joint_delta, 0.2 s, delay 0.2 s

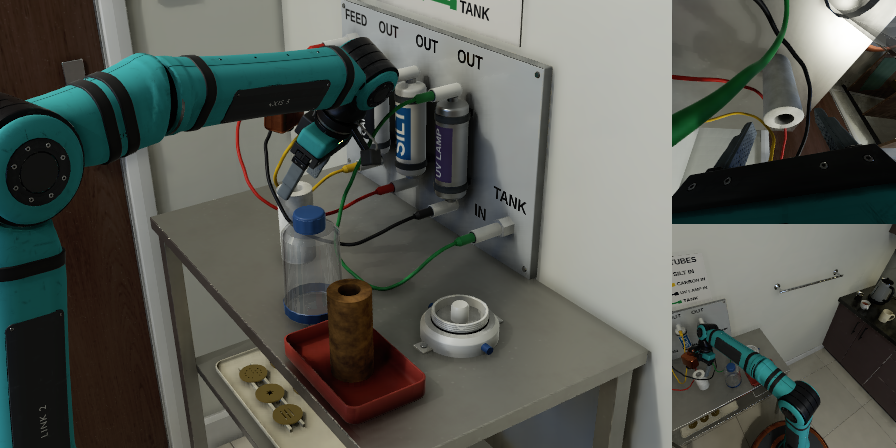R joints -28 3 97 31 88 -107, 541 380 144, -35 40 -85, -75 -66 0, 82. Camera 182 -844 719, 29 84 -46, 94 -34 -4

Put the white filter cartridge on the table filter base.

R481500537504458497500
